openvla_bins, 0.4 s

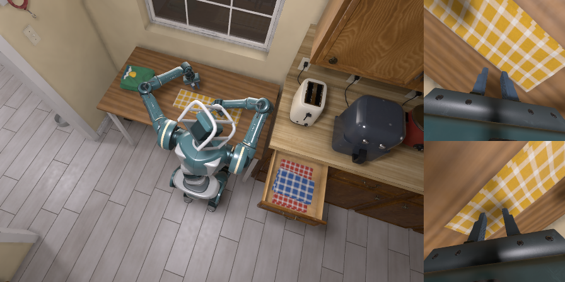R 42 -212 1620, -2 7 100, -67 -74 4, 33. L -115 -391 1659, 25 39 89, -97 17 19, 27. Base. Camera 2278, 2 -42 -91

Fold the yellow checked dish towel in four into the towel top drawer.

95 118 137 111 126 81 84 168 123 133 127 121 174 69 128 128 128
